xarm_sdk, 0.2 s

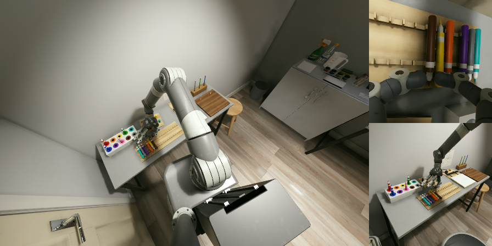R 502 203 802, -50 27 -83, -23 88 42, 10, tips 0 -18 158, 30 125 157, 0 16 161, -30 125 157. Base. Camera 3 128 1703, 48 -21 -85, -40 -92 0
arm.set_servo_cartesian([502.1, 203.3, 801.8, 152.8, -21.9, -154.3])
arm.set_gripper_position(57)
arm.move_thumb(0.0, -17.8, 157.8)
arm.move_index(30.3, 124.6, 156.9)
arm.move_middle(0.0, 15.8, 160.5)
arm.move_ring(-30.3, 124.9, 156.6)
base.move(0.0, 0.0, 0.0)

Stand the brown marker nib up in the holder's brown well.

arm.set_servo_cartesian([508.5, 212.6, 785.6, 153.0, -22.0, -154.3])
arm.set_gripper_position(59)
arm.move_thumb(0.0, -18.3, 157.7)
arm.move_index(30.3, 125.1, 156.4)
arm.move_middle(0.0, 16.2, 160.4)
arm.move_ring(-30.3, 125.0, 156.5)
base.move(-0.1, 0.0, 0.0)
